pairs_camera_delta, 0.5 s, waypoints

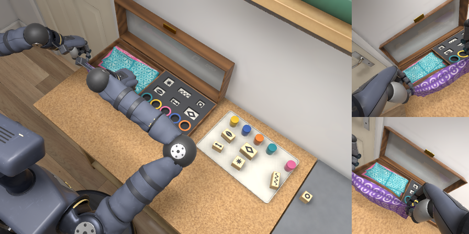R -194 -102 1120, -13 43 89, 63 -66 41, 0, tips 16 40 123, 17 55 124, 7 45 63, -10 43 56, -22 42 51. L -349 -212 1179, 9 57 81, -62 67 -40, 0, tips 16 -46 122, 16 -60 124, 7 -45 62, -10 -43 56, -22 -42 51. Base. Camera 1081, 2 -51 -86

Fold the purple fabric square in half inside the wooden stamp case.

R: position x=-36 y=-19 z=+20 rotation rx=+0.3 ry=+0.4 rz=+0.7 thumb thumb_x=+0 thumb_y=+9 thumb_z=-3 index index_x=+1 index_y=-9 index_z=-3 middle middle_x=+0 middle_y=+0 middle_z=+0 ring ring_x=-1 ring_y=-1 ring_z=+0 little little_x=+1 little_y=-1 little_z=+1 | L: position x=-35 y=-21 z=+21 rotation rx=-0.1 ry=+0.5 rz=+0.8 thumb thumb_x=+0 thumb_y=-6 thumb_z=-2 index index_x=+1 index_y=+8 index_z=-3 middle middle_x=+0 middle_y=+0 middle_z=+0 ring ring_x=+0 ring_y=+0 ring_z=+0 little little_x=+1 little_y=+1 little_z=+1 | base forward=+0 left=+0 turn_left=+0.0
